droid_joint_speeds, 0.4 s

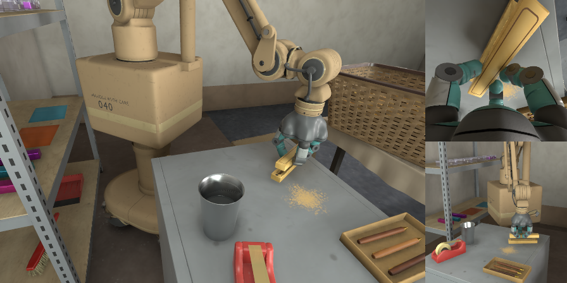R joints -75 66 138 0 90 1, 198 633 52, 0 0 -100, 27 96 0, 23, tips 0 -32 120, 15 8 115, -15 8 114. Torso joints 75. Camera 740 648 366, -79 -36 -49, -43 90 4

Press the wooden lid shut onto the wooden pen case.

[0.02, 0.06, 0.04, 0.00, 0.02, -0.02, 0.93, 0.000, 0.000, 0.000, 0.000, 0.000, 0.000, 0.000, 0.000, 0.000, 0.000]
